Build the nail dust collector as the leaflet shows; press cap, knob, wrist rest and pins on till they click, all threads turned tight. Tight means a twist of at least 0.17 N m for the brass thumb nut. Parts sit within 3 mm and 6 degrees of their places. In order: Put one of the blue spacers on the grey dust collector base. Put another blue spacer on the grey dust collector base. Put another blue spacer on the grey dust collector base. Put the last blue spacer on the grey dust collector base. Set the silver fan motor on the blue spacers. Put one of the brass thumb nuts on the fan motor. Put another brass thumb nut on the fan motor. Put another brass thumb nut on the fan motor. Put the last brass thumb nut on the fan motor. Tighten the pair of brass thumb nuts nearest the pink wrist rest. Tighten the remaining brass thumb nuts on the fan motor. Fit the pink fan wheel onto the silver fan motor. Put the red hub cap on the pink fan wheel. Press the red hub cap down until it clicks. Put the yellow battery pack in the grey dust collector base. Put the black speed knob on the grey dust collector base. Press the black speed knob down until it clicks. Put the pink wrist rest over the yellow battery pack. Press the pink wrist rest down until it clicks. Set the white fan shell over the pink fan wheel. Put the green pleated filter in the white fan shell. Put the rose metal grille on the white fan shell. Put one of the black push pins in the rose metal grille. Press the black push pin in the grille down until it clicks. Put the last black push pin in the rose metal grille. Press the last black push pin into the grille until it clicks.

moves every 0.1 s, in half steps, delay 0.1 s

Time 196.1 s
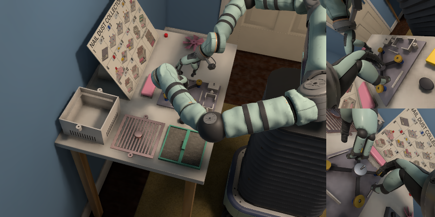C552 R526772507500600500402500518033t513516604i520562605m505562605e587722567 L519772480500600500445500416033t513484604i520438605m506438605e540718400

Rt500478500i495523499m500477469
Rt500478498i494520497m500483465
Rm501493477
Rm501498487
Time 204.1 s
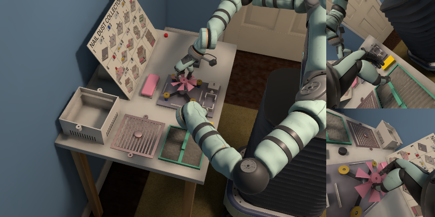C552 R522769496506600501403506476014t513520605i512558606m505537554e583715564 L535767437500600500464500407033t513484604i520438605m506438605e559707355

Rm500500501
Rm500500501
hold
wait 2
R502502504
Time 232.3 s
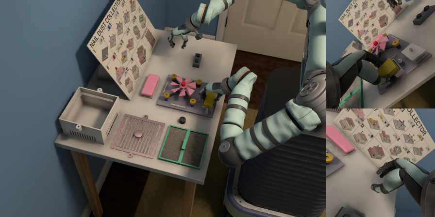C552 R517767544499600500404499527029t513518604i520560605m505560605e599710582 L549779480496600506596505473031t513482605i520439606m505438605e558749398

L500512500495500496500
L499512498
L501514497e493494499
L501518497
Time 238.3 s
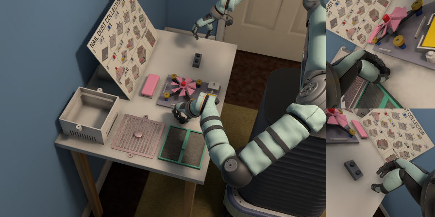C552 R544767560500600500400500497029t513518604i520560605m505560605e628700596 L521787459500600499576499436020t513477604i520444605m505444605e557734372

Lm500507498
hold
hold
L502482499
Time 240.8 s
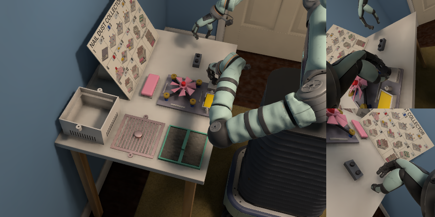C552 R544767560500600500400500497029t513518604i520560605m505560605e628700596 L555775501501600501553500415019t513477604i520444605m505446605e550739408

hold
Lt500488497m500504498
L501502497
hold
hold
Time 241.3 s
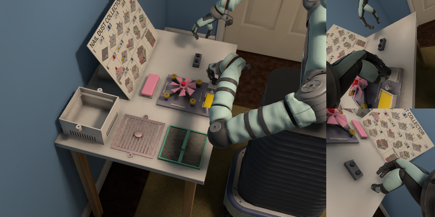C552 R544767560500600500400500497029t513518604i520560605m505560605e628700596 L555774501501600501553500415019t513477604i520444605m505446604e550739408

hold
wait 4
L501504497503500501500
L501510497
L502514499
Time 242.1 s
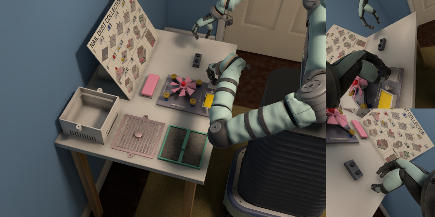C552 R544767560500600500400500497029t513518604i520560605m505560605e628700596 L555775501501600502553501415019t512477604i520444605m506446604e550739408

L502512499
L501512497
L501512497
hold
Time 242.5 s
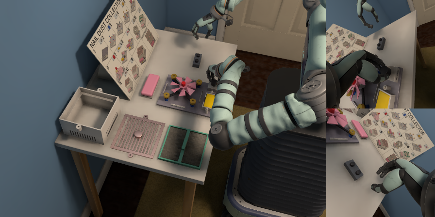C552 R544767560500600500400500497029t513518604i520560605m505560605e628700596 L555777501501600502553501415019t512477604i520444605m506446604e551741407

Lt502488497m499504499
hold
hold
Lt501494498i500504499m500502499
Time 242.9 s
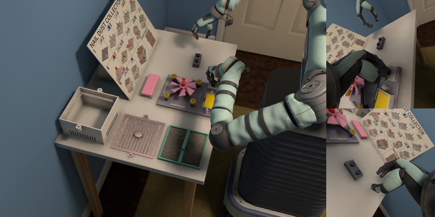C552 R544767560500600500400500497029t513518604i520560605m505560605e628700596 L555778501501600502553501415019t512477604i520444605m505446604e551741407

Lt499500500i500501500m501500500
L501500497t500501500i500499500m501499500
Lt500501500i500498500m500498500
L502500499t500502500i500497500m500497500
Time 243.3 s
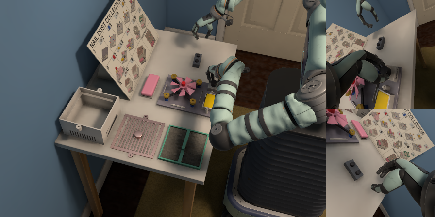C552 R544767560500600500400500497029t513518604i520560605m505560605e628700596 L554778501501600502553501415021t512478604i520443605m505445605e551741407

L502498499t500503500i500497500m500497500
L501494497t500507500i500494500m500492500
L501490497
L502484499
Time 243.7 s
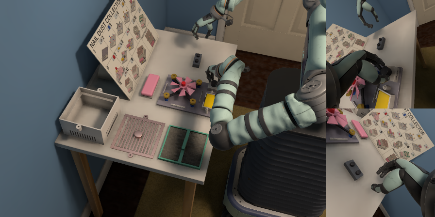C552 R544767560500600500400500497029t513518604i520560605m505560605e628700596 L554777501501600502553501415028t512481604i520439605m505441605e551741407

L502482499
L501490497
hold
hold
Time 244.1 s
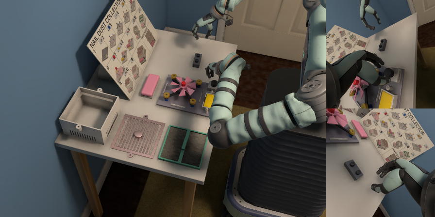C552 R544767560500600500400500497029t513518604i520560605m505560605e628700596 L554774501501600502553501415037t512485604i520436605m505436605e550739408

hold
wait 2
L497502506
L491502516
L486502521498500501500
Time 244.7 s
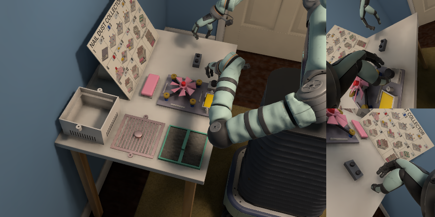C552 R544767560500600500400500497029t513518604i520560605m505560605e628700596 L554774502501600502553501415037t512486604i520436605m505436605e550739408

L486502521496500502500
L489506517496500502500
L494510510
L499512503
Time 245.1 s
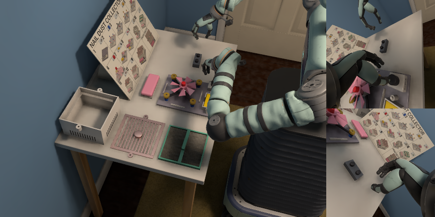C552 R544767560500600500400500497029t513518604i520560605m505560605e628700596 L551775507500600500553499415037t512486604i520436605m505436605e549738413

L499510498
L501510497
L501514497
L501518497
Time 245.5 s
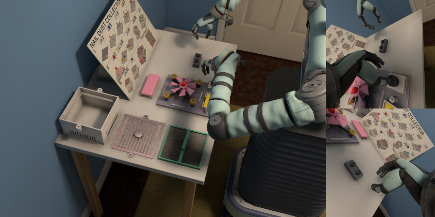C552 R544767560500600500400500497029t513518604i520560605m505560605e628700596 L551775507500600500553499415037t512486604i520436605m505436605e549738414

L499520498t501501501
L499524498
L500526496501500502500
hold
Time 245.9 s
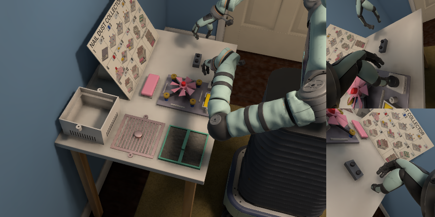C552 R545767560500600500400500497029t513518604i520560605m505560605e628700596 L551776507501600499553499415038t512487604i520436605m505436605e549738415

L500526496t502499501
hold
Lt502499502
L500524496
L500514496
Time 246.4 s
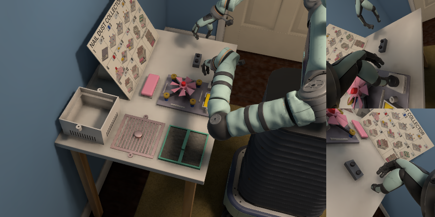C552 R545767560500600500400500497029t513518604i520560605m505560605e628700596 L551776507501600498552498415038t512487604i520436605m505436605e549738415

L502506495e498496492
L503498496
L501492497
L503490496
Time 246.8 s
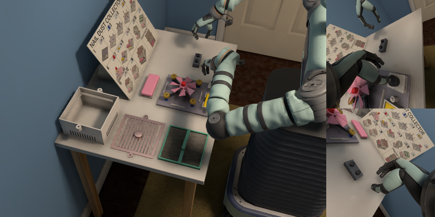C552 R544767560500600500400500497029t513518604i520560605m505560605e628700596 L550775507501600498553498415037t513486606i520436605m505436605e549737414

Lt499500499
L502500499
hold
L499500498t499502499i500498500m500498500
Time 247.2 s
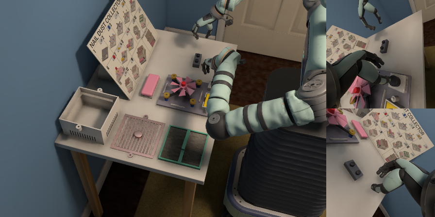C552 R544767560500600500400500497029t513518604i520560605m505560605e628699596 L551774507500600499553499415037t513485605i520436605m505436605e548737414

L492486498500494500500t500507499i500493500m500493500
L479472495500486500500t500512500i500488500m500488501
L443476495501478502500
L406488494501470502500t500507500
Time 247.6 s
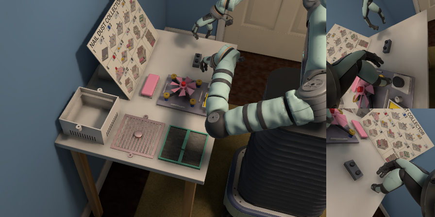C552 R544767560500600500400500497029t513518604i520560605m505560605e628699596 L548771507500600499557499418048t513491604i520430605m505430605e547735415

L390494494500466500500
L385494494500466500500
L384494492501466502500
L386496491501464502500
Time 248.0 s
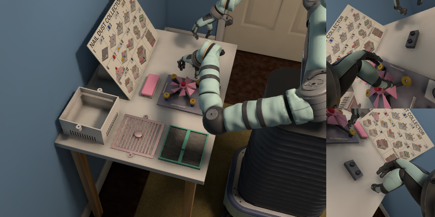C552 R544767560500600500400500497029t513518604i520560605m505560605e628699596 L525768506501600499575499434061t513497604i520424605m505424606e545731416

L387498493501464502500
L387504493501466502500
L400524493501468502500
L419544494502470504500
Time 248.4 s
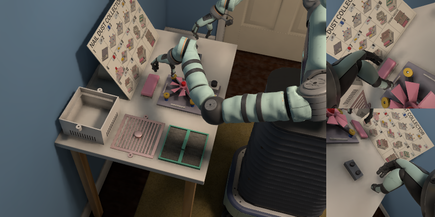C552 R544767560500600500400500497029t513518604i520560605m505560605e628699596 L503768505501600500588499453061t513498604i520424605m505424606e544726423

L452548496500476504500
L483538498499486503500
L498522496501494502500
hold
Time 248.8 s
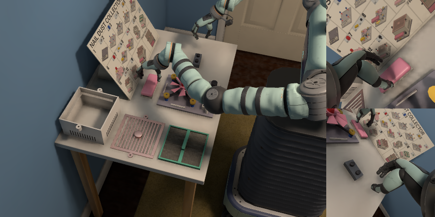C552 R544767560500600500400500497029t513518604i520560605m505560605e628699596 L488777504501600500596499472061t513498604i520424605m505424606e547726432

hold
hold
hold
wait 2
L504524498500498500500
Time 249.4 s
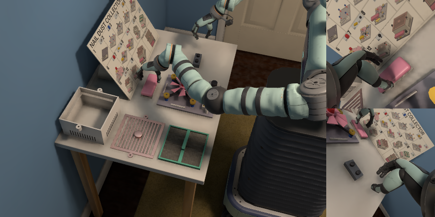C552 R544767560500600500400500497029t513518604i520560605m505560605e628699596 L488778504500600500596500472061t513498604i520424605m505424606e547726432

L504544498t500497500i500503500m500502499
L504544498t500496500i500502500
L503534496t500489500i499505500m500505499
L501518497t500497500i500502500m500501500
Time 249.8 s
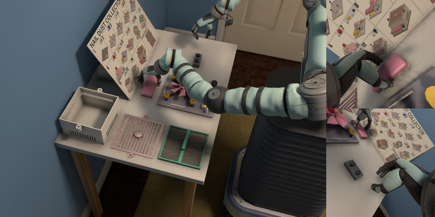C552 R544767560500600500400500497029t513518604i520560605m505560605e628699596 L488783504500600500596500473059t513497604i520425605m505425605e549728434

Lt500501500i500501500
hold
Lt500497500i500503500m500503500
Li500505500m500505500
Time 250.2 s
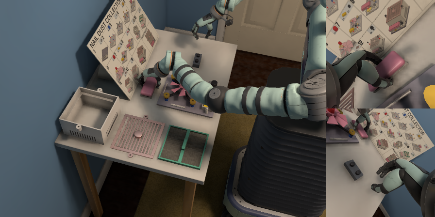C552 R544767560500600500400500497029t513518604i520560605m505560605e628699596 L488787504500600500596500473054t513494604i520427605m505427605e549729435

Li500505500
Lt500495500i500502500m500505500
Lt500497500m500501500
Lt500490499i499505500m500504500
Lt501482498i499509500m500507499
Lt501480497i499510499m500509498
Lt502480497i499511499m500510498
hold
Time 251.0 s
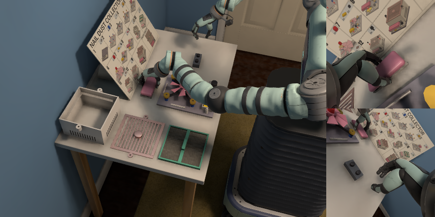C552 R544767560500600500400500497029t513518604i520560605m505560605e628699596 L488787504500600500596500473045t513489605i520432606m505431605e549729435

hold
L503482496e491486496
L505458497e483480486
L516432491
L533416485
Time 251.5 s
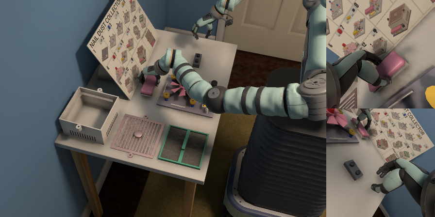C552 R544767560500600500400500497029t513518604i520560605m505560605e628699596 L488782504500600500596500473045t513489605i520432606m505432605e548727433

L557424476
L579444466
L593466461e497516445
L599480460e502518449
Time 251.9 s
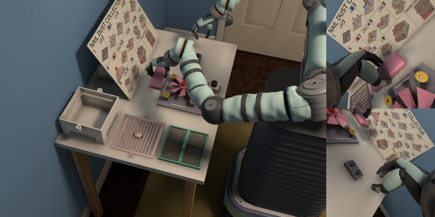C552 R544767560500600500400500497029t513518604i520560605m505560605e628699596 L497768501499600501596501473045t513489605i520432606m505432605e544728421

L601486459
L601488459
L601488459
L601490459
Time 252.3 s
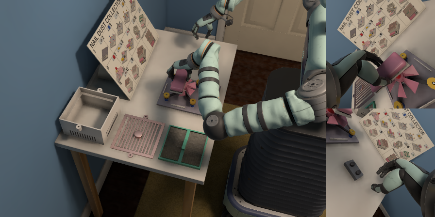C552 R544767560500600500400500497029t513518604i520560605m505560605e628699596 L521762491499600501596501473045t513489605i520432606m505432605e546733410

L601504459499502498500e514522479
L594522460
L572550470
L549572480t500480496
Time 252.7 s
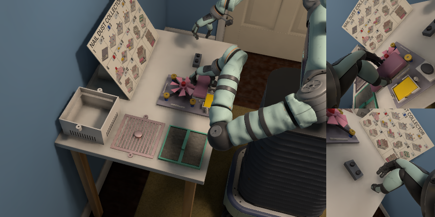C552 R544767560500600500400500497029t513518604i520560605m505560605e628699596 L542763483499600501596501472045t513489605i520432606m505432605e550740405

L526564488
L511542494
L503522496
L501508497
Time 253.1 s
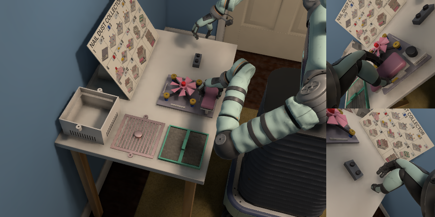C552 R544767560500600500400500497029t513518604i520560605m505560605e628699596 L549775480500600500596500472045t512489604i520432606m505432605e555746402

hold
hold
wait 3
L499504498496500500500t502480497i500510499
L496504502489498501500
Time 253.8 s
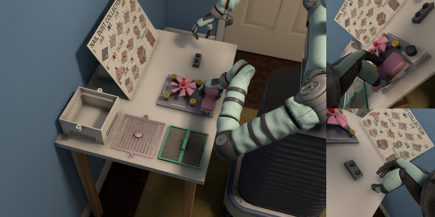C552 R544767560500600500400500497029t513518604i520560605m505560605e628700596 L549776480500600500596500472045t512489604i520432606m505432605e555746401

L495506503489496501500
L498508501
L499512498
L499516498
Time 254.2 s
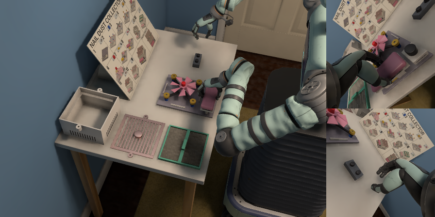C552 R544767560500600500400500497029t513518604i520560605m505560605e628700596 L548776481499600494597499474045t512490605i520433605m506433605e555746405

L499502498
hold
hold
hold
